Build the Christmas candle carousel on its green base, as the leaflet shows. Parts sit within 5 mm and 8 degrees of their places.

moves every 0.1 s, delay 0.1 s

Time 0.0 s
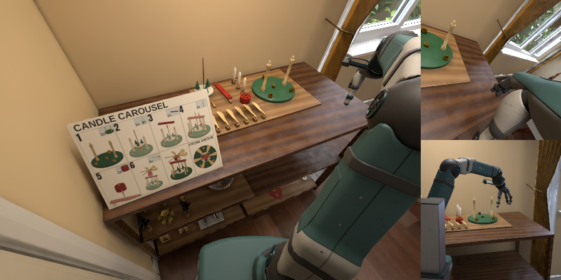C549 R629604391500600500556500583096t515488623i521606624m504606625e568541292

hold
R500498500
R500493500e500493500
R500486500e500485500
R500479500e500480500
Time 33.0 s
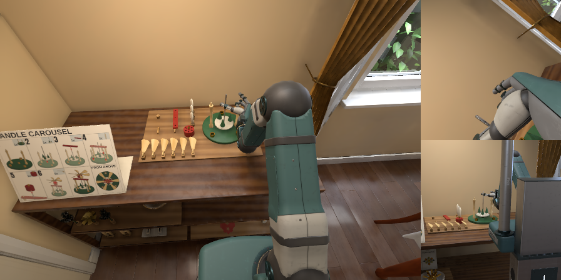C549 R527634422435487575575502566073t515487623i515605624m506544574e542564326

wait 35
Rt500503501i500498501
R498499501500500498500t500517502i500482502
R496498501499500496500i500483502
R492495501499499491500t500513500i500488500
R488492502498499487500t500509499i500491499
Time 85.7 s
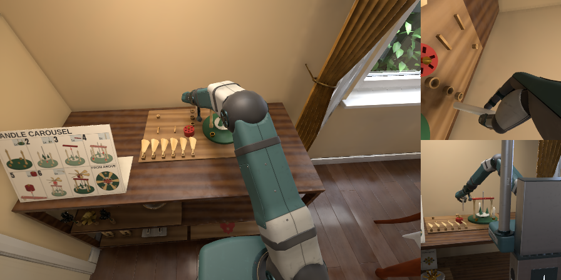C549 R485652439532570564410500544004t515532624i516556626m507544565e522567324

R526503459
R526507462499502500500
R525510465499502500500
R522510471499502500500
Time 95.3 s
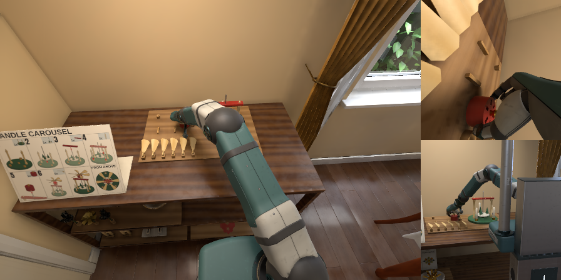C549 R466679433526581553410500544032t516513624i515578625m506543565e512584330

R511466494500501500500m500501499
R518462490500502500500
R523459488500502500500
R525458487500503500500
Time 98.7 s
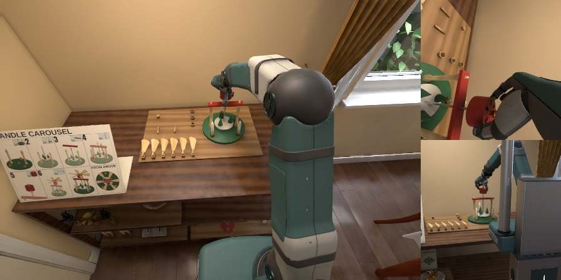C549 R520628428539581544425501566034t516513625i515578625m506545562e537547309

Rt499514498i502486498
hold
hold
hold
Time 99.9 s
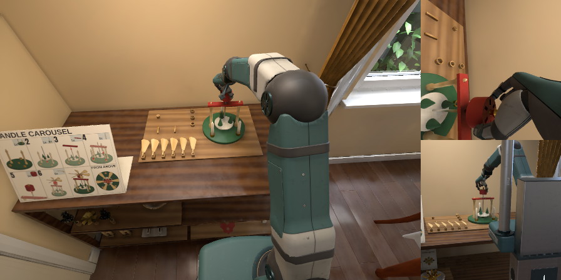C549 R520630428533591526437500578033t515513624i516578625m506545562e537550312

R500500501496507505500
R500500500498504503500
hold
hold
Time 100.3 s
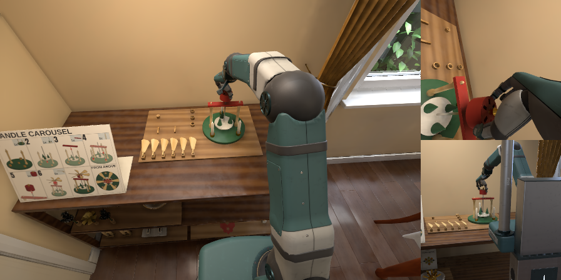C549 R520630428529594519444501583033t515513624i516578625m506545562e538551313

hold
R500500500t500507499i500493499
Rt501500500i500499500
Rt500498500i500502500
Rt500496500i500504500
Rt499491500i500510500m500499503
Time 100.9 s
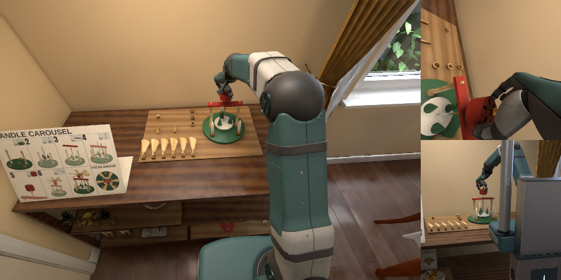C549 R520630428529594519444501583036t515512624i515579626m506545562e538551313

Rt500493500m500499506
Rt500496500
Ri500501500m500500506
R500498500t500501500m500500506
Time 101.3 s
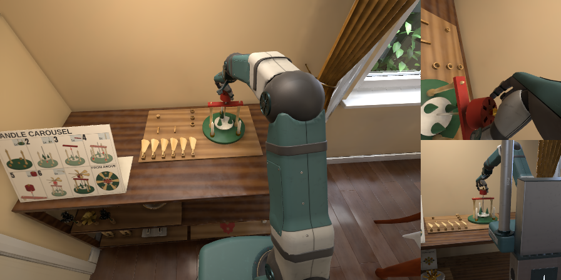C549 R520630428529594519444501583047t515504624i515589626m506544568e538551313

R499494499m500499505
R497486498
R494478496
R490476491501497499500t500512500i500489500
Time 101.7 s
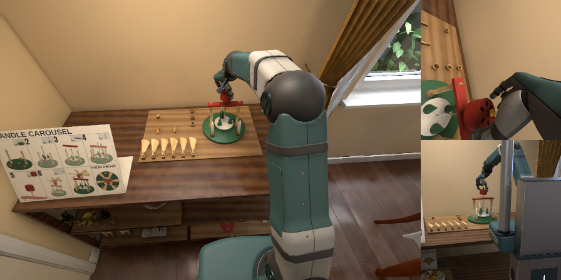C549 R520627428529594519444500583046t515505624i515588626m506543574e537550312

R485478483502494498500
R481487475504491496500t500511500i500489500
R477500469506488495500t500509500i500488500
R476513466507487494500t500509500i500487500
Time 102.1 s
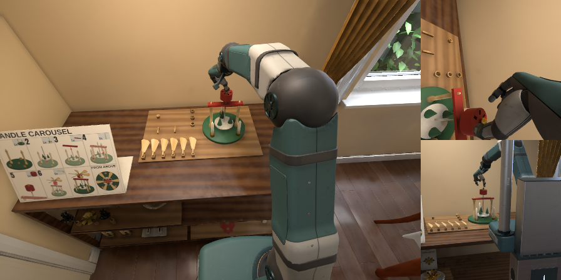C549 R513618421530592525437499578030t515516624i515578626m506543574e537545304

R475525465507486494500t500509500i500488500
R476532467507487495500t500510500
R478536469507488495500t500502500i500496499
R479538470507488495500t501506499i501491498m500500499
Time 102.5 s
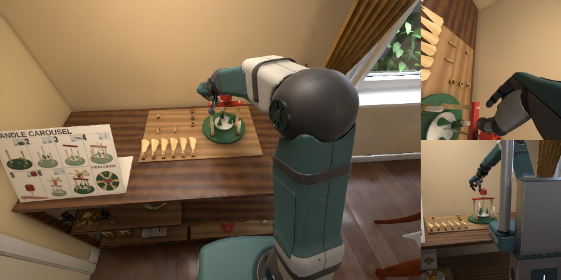C549 R503627407531586541422497563012t515527625i515564626m506543574e535540295

R479539471507489496500t500501500i500498500m500500501
R479540471506489496500t501505499i501495499m500500499
R479540471506489496500t500501500i500504500m500500501
R480540471507488496500
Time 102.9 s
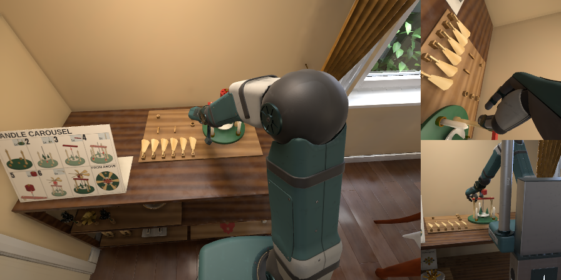C549 R495644395528578555413497548006t515530624i516559625m506543574e531541295

R480539472508488496500i499504501
R481538473507489496500
R482535474506490497500
R484530477506491497500
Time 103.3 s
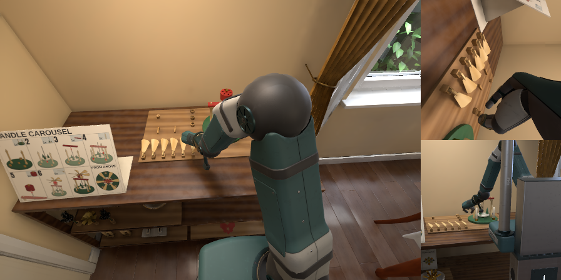C549 R487661383522570568405499532007t515531624i516562625m506543574e524546301

R487525482505492498500
R491518487503495498500
R493511492502496499500
R496505495
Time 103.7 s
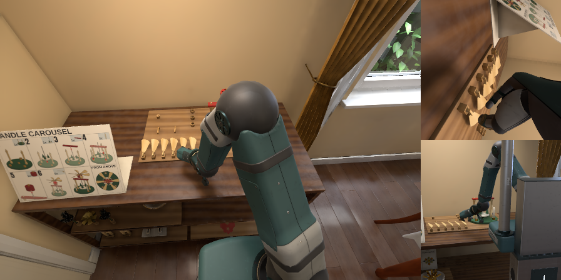C549 R481671376517564575402500522007t515531624i515562625m506543574e517552306

hold
hold
R500500500
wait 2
R500502502
R501505505500501500500
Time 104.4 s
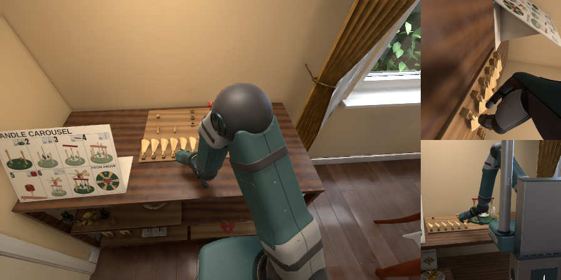C549 R480673375516563576402500520007t515531624i515562625m506543574e516553307

R502510509
R503514512500502500500
R503514513500502500500
R503512512
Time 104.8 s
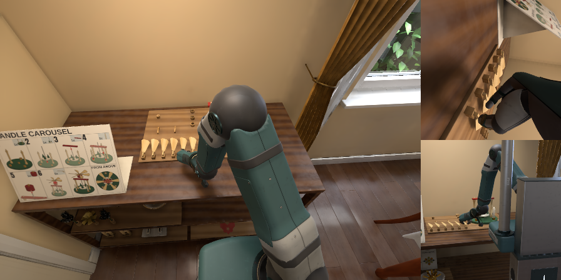C549 R481677378517563576402500522007t515531624i515562625m506543574e515557311

R502509509500501500500
R502505506500501500500
R501502503
hold
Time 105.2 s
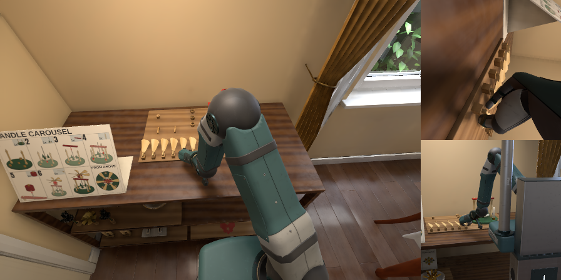C549 R482681382519563575403501524007t515531624i515562625m506543574e514560315

hold
Rt500504500i501495500
hold
Rt500504500i501495500
Rt500504500i500499500
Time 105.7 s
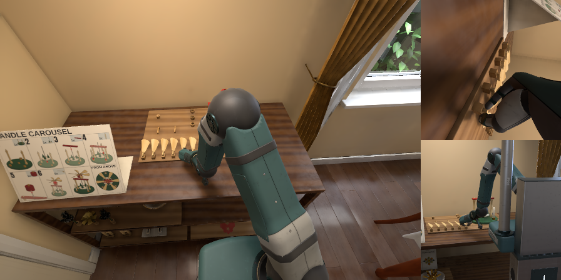C549 R482681383519563575403501524003t515534624i516559626m506543574e514561315

Rt500504500
Rt500504500
Rt500505500
Rt500505500
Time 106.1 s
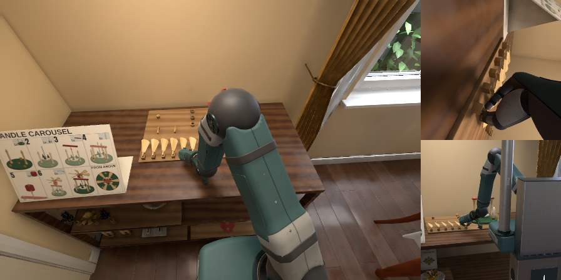C549 R482681383519563575403501524000t515537624i516559626m506543574e514561315

Rt501503499i501495499
Rt501506497i501491497m500500497
Rt501508496i501489496
Rm500500497
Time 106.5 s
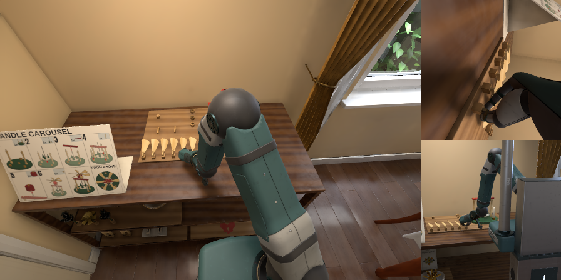C549 R482681383519563575403501524000t515538624i516556625m506543574e514561315

Rt501506498i501495499m500500497
Rt501504499i500498500m500500497
Rt501505499i500497499m500500497
Rt501508498i501495498m500500497
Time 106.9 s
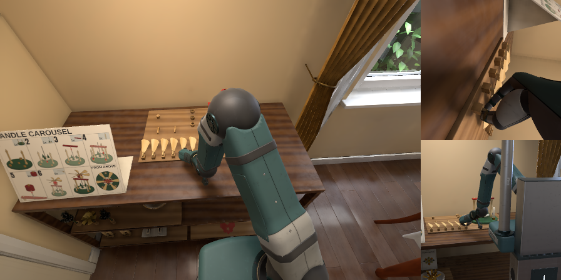C549 R482681383519563575403501524000t515538624i516555625m506543570e514561315

R501497500t501511497i501492497m500500497
R501491500t502512496i502490497m500500497
R501483501t501510497i501491497m500500497
R502476503t501506498i501495498
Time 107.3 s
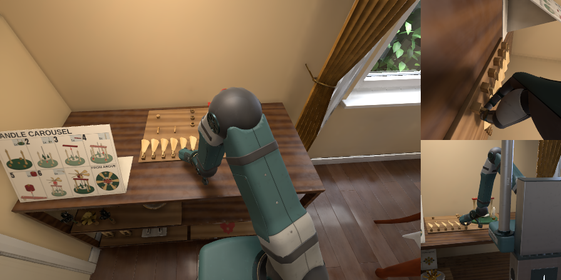C549 R482679382519563575403501524000t515539624i516555625m507544566e515559314

R505469507498501498500m500501499
R509464512497502497500t501506498i501494498m500501499
R512459516496503496500t501505498i501494498
R512454518496503496500t500504499i501495499
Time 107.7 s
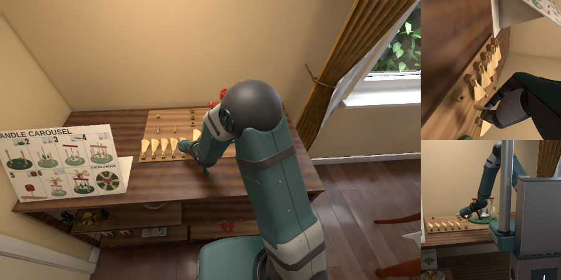C549 R484667385522564574403504525000t515540624i516555625m507544564e520550307

R513452519495503496500i501494498m500500501
R514452518495503496500t500506498i501493497
R514452519495502496500t500505498i500494498
R514452519495502496500t501507498i501494498m500500499
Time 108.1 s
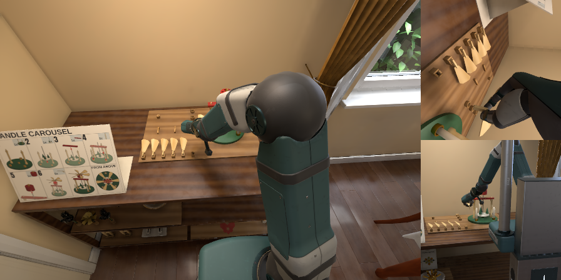C549 R489646393529568568405511529000t515539624i517555625m507545564e529541296

R514453519495502496500t501508497i502492497
R515454521495503496500t501509497i502490496
R518457524494503495500t501510497i502489496
R521461528492503494500t501511496i501488495m500500499
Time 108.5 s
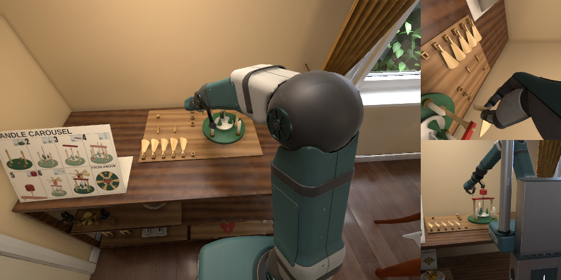C549 R495626401535570562407519531000t515540624i517555625m507545564e533538291

R524469533491503494500
R528478538490503494500
R531488542488503493500i502489496
R532497543487503493500
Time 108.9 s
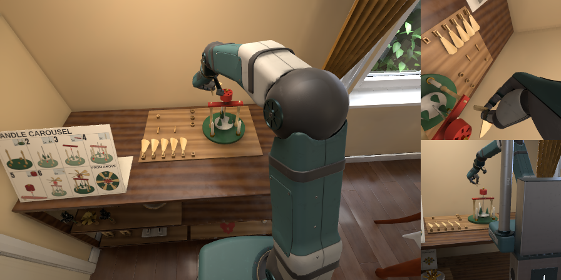C549 R505612414544574550411532532000t515540624i516555625m507545563e534542300

R531503541488503495500
R528507536490502496500
R521514526493501497500
R513519516496500498500
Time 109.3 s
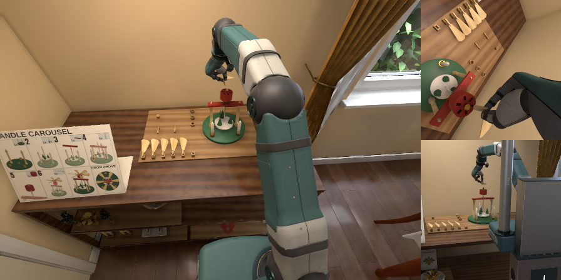C549 R518613431552578534415545528000t515540624i516555625m507545563e533560321

R506516507
R502511502t501506498i501492497
R501506500t501503499i501495498
Rm500500501
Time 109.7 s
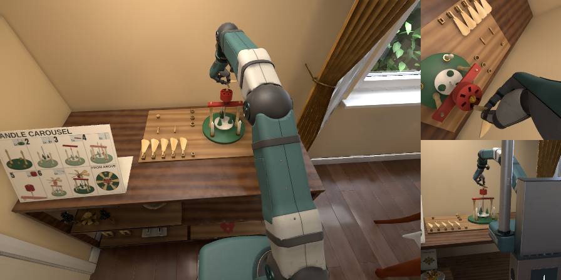C549 R521620435554578531416548526000t515540624i516555625m507545563e534567327

Rm500500502
hold
hold
R501501500501502501500
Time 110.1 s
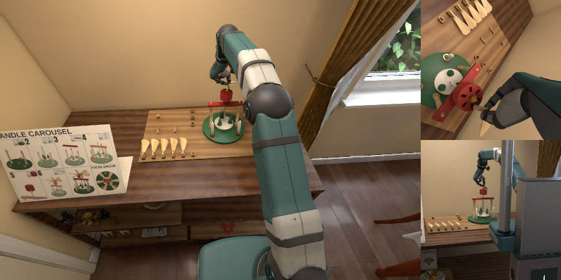C549 R521620435554578531416548526000t515539624i517555625m507545565e534566327

R502503500502503502500
R502503501503503502500
R501503501503503502500
R501503500
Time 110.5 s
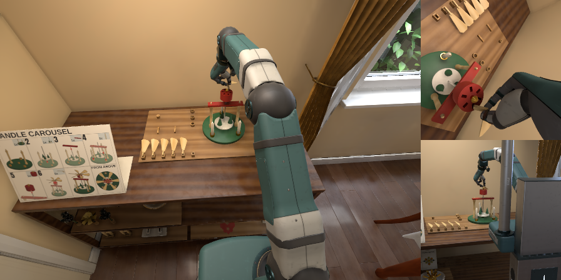C549 R522622435553579531416545531000t515539624i517555625m507545565e534565326

R501503500
R500503501
R500502502
R500501501501502501500
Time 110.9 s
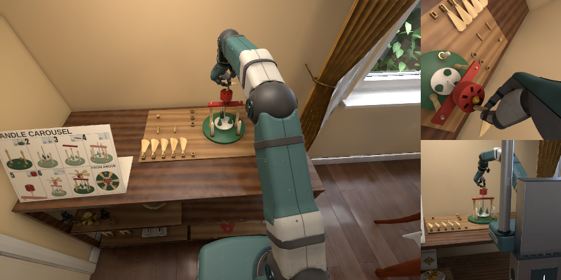C549 R522623435553579531416544532000t515539624i517555625m507545565e534564326

R501500500503504502500
R502499499505506504500
R502499499508509506500
R502499499509511508500
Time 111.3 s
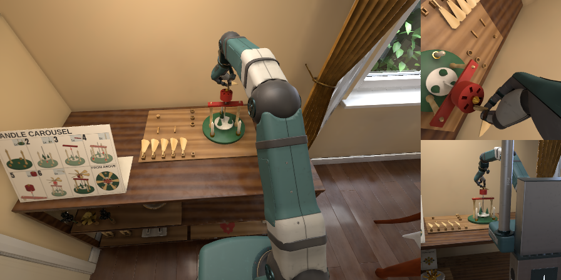C549 R522623436552579532417538541000t515539624i517555625m507545565e535562324

R502498498510511509500
R502498498510511509500
R502499498510510510500t500505499
R502499497510510510500t500504499
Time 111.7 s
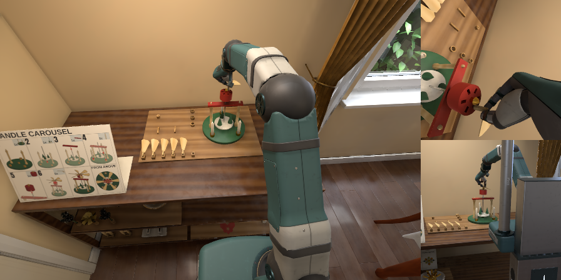C549 R523623435546581536421519559000t515539624i517555625m507545565e537555318

R503500497510509510500t500506498i500494498
R502500497511506508500t501507498i501493498m500500499
R501501496512503505500t501504499i501495499
R500501495512498499500
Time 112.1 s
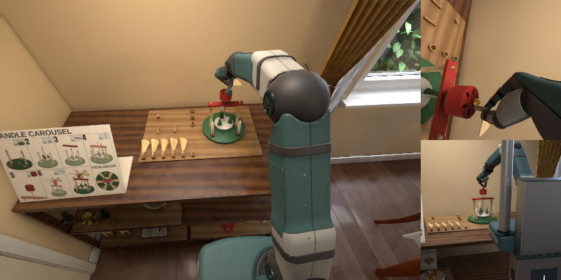C549 R524623434540580544427499569000t515539624i516555625m507545564e538550312

R499502495513494494500m500500501
R499502496512494493500
R499502496509495494500
R499501498506497496500
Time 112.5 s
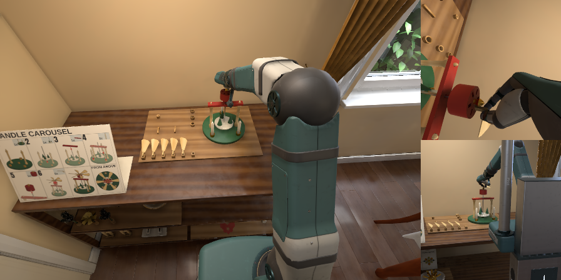C549 R524623433542568560422492562000t515539624i517555625m507545565e539547308

R500502499
R500502499501500500500
hold
hold
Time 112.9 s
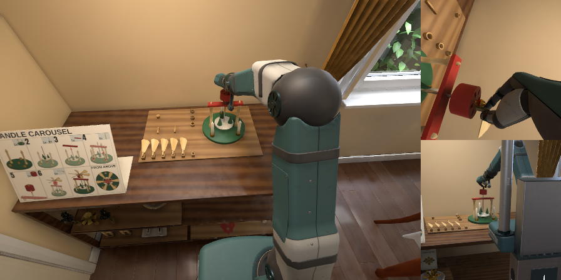C549 R524623432542565564421491561000t515539624i517555625m507545565e539546307

hold
hold
R500501499
R499501498
